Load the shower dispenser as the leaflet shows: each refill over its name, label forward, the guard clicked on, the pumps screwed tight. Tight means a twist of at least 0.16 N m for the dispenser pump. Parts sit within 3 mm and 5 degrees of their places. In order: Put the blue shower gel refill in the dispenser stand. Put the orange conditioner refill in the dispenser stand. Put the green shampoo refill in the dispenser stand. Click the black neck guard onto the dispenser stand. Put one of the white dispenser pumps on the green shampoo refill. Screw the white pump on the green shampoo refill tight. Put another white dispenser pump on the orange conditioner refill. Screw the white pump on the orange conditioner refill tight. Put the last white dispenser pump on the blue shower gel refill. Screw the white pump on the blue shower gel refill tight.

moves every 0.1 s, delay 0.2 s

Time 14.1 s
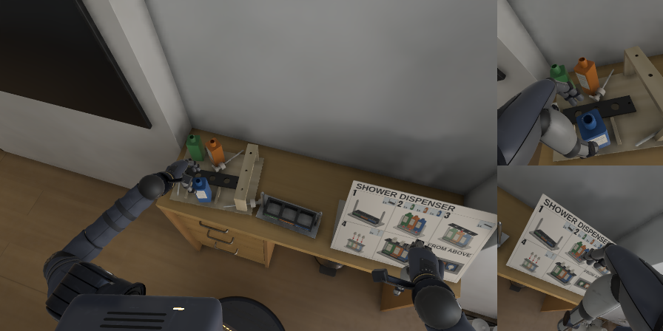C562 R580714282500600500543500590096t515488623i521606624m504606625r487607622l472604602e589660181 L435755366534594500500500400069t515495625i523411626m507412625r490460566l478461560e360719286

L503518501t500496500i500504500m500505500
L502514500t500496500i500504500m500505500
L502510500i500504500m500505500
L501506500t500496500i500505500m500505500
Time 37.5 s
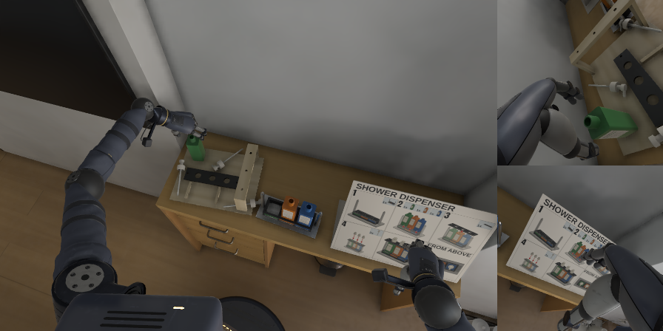C562 R580714282500600500543500590096t515488623i521606624m504606625r487607622l472604602e589660181 L428752410503597524401500511076t515499624i524408625m506408625r490460566l479461560e379690332

hold
hold
L500500501
hold
hold
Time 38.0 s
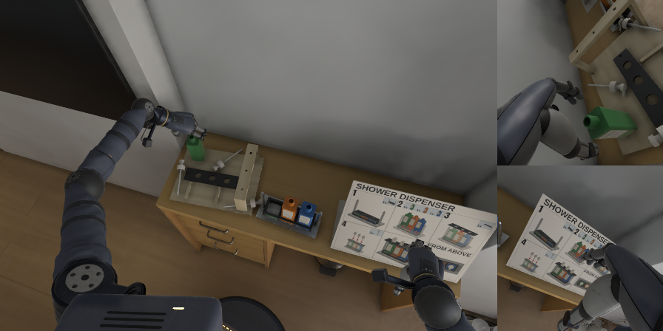C562 R580714282500600500543500590096t515488623i521606624m504606625r487607622l472604602e589660181 L428752410502597524401500511076t515499624i524408625m506408625r490460566l479461560e379690332

hold
L502501500500499504500t500495500i500505500m500505500
L504503500501499509500
L505507500501499511500i500505500m500505500
L504511501501498511500t500499500i500501500m500501500
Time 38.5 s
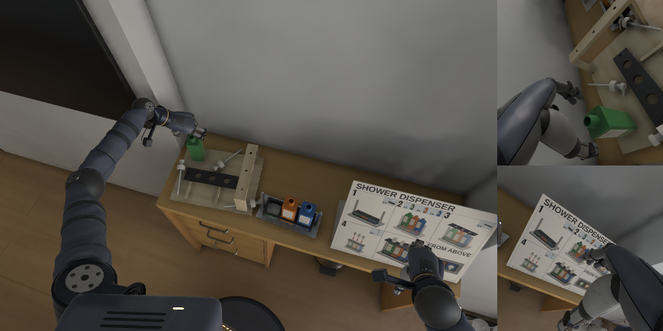C562 R580714282500600500543500590096t515488623i521606624m504606625r487607622l472604602e589660181 L428753410500597524401497510074t515498624i524409625m506409625r490460566l479461560e379689332

L502516502501499507500t500495500i500503500m500503500r500500499l500500499
L500519502501500504500t500497500i500502500m500502500r499500500
L498520502t500495500i500503500m500503500r500500499
L498517502t500501500i501500500m501500500r500500501l501500500
